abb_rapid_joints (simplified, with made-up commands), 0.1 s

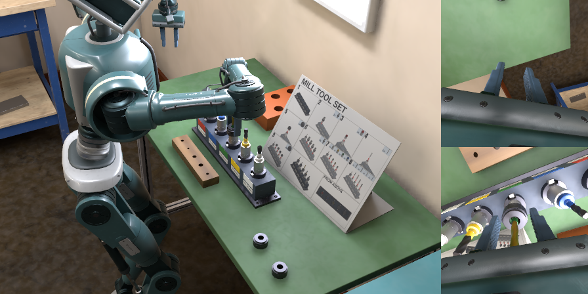R joints 100 18 -107 107 -85 75 -102, 385 -23 962, -1 -1 -100, -14 99 -1, 51. L joints 114 109 -102 128 -90 103 -88, 258 449 1027, -1 0 -100, -95 30 1, 34. Torso joints 431. Base. Camera 35 -1441 2014, 17 77 -61, 98 -21 0
T_ROB_R: MoveAbsJ [99.6,18.4,-107.0,106.6,-84.6,74.6,-102.2], v10, fine, tool0;
T_ROB_R: g_MoveTo 50.6;
T_ROB_L: MoveAbsJ [113.9,108.8,-102.4,127.8,-89.7,103.1,-87.9], v10, fine, tool0;
T_ROB_L: g_MoveTo 33.8;
Set_torso [430.7];
Set_base [0.0,0.0,0.0];

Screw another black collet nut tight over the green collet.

T_ROB_R: MoveAbsJ [98.8,18.6,-106.1,106.6,-85.5,75.5,-123.9], v40, fine, tool0;
